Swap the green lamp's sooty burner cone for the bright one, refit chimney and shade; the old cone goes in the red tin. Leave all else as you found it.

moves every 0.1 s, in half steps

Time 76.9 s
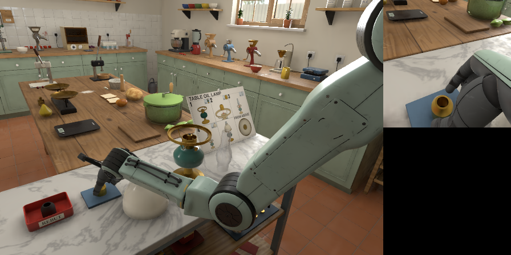C525 R423639426450587507515500599034t519519649i519593651m508552589r487548579e527587351

hold
hold
hold
Rt500503500i500496500
Rt500507500i500493500
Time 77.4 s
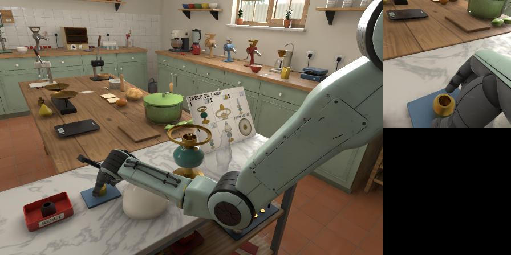C525 R423640426450586507515500599033t519520649i519592651m508552589r487548579e526587351

Rt500510500i501490500
Rt500510500
Rt500504500i501493500
Rt500500499i500496499
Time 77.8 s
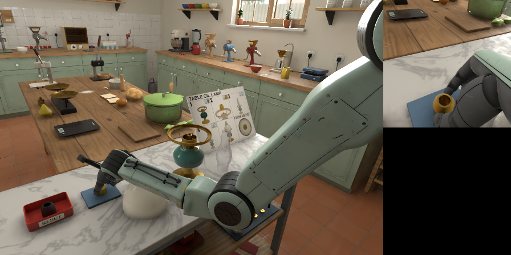C525 R423640426450586507515500599020t519529649i520584651m508552589r487548579e526587351

Rt501503499i501492498m500500499r500500499
Rt501509498i501490497m500500496r500500496
Rt501511498i501490498
Rt501512498m500500496r500500496
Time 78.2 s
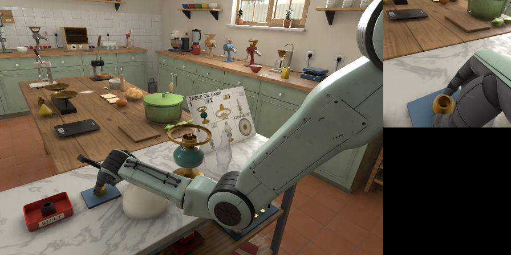C525 R423640426450586507515500599020t520527649i520581650m508552586r487548576e526587351

Rm500500496r500500497
Rm500500496r500500497
Rt501510498m500500496r500501497
R499498502
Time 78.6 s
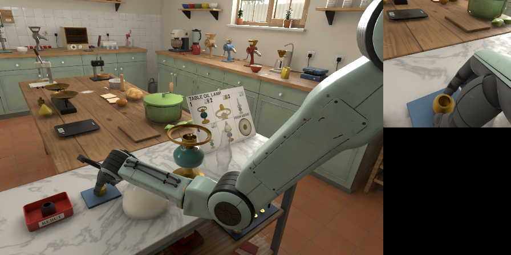C525 R423640426450586507515500599020t520528649i520582650m508552581r487549572e526587351

R499492502m500500496r500501497e499492502
R500478500e500480500
R501464498m500501497r500501497e500466500
R501454498e500460500
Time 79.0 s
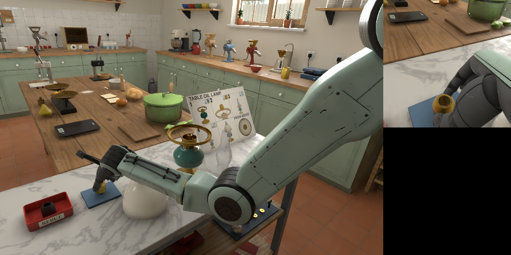C525 R422635426450586507515500599020t520528649i520582650m508553577r487550569e526582351

R500448500e500460500
R500454500m500501499r500501499e500462500
R500460500e500462500
R500464500e500460500
